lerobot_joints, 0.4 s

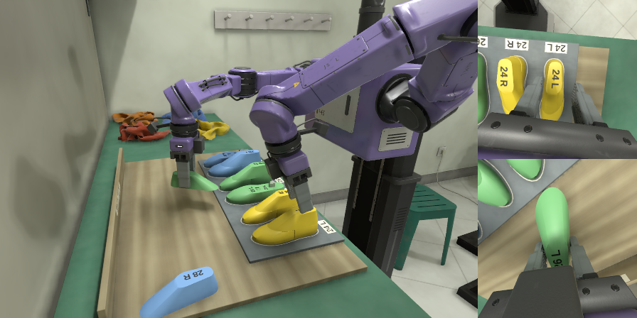R joints 91 -4 89 48 -54 -109 -68, 589 45 908, 1 -1 -100, 42 91 0, 40. L joints 150 38 20 117 -18 -86 53, 380 262 930, -33 3 -94, 11 99 0, 48. Torso joints 696. Base. Camera 676 737 1249, -29 -88 -38, -95 31 1
{"right_j1.pos": 90.8, "right_j2.pos": -3.5, "right_j3.pos": 89.5, "right_j4.pos": 48.2, "right_j5.pos": -54.5, "right_j6.pos": -109.4, "right_j7.pos": -68.0, "right_grip.pos": 42, "left_j1.pos": 150.1, "left_j2.pos": 37.6, "left_j3.pos": 20.0, "left_j4.pos": 116.8, "left_j5.pos": -18.1, "left_j6.pos": -85.9, "left_j7.pos": 52.8, "left_grip.pos": 51, "t1.pos": 695.9, "forward.pos": 0.0, "left.pos": 0.0, "turn_left.pos": 0.0}

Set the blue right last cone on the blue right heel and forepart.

{"right_j1.pos": 100.2, "right_j2.pos": 3.7, "right_j3.pos": 79.8, "right_j4.pos": 71.3, "right_j5.pos": -45.6, "right_j6.pos": -102.3, "right_j7.pos": -6.9, "right_grip.pos": 32, "left_j1.pos": 141.4, "left_j2.pos": 41.8, "left_j3.pos": 30.8, "left_j4.pos": 109.1, "left_j5.pos": -33.4, "left_j6.pos": -92.9, "left_j7.pos": 19.1, "left_grip.pos": 56, "t1.pos": 694.9, "forward.pos": 0.0, "left.pos": 0.0, "turn_left.pos": 0.0}
